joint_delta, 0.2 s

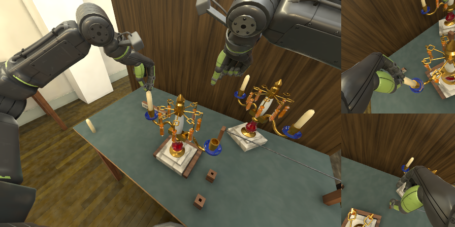R joints 116 24 -84 96 76 -98 104, 518 -52 370, 13 22 -97, 87 -50 0, 19, tips 15 23 124, 15 71 126, 6 43 74, -10 40 66, -22 39 59. L joints 99 52 -69 106 87 -83 32, 487 185 326, -3 -4 -100, -92 40 1, 0, tips 16 -42 124, 23 -52 125, 7 -49 125, -10 -40 63, -21 -39 57. Torso joints 343. Base. Head 12 42. Camera 105 18 568, 73 15 -67, 21 -98 0

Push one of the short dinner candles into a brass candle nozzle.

R500500500500500500500499t500500500i500500500m500500500r500500499l500500499 L495503499503497504500501t500494498i500503499m499503498r500499498l500499498 B500500500
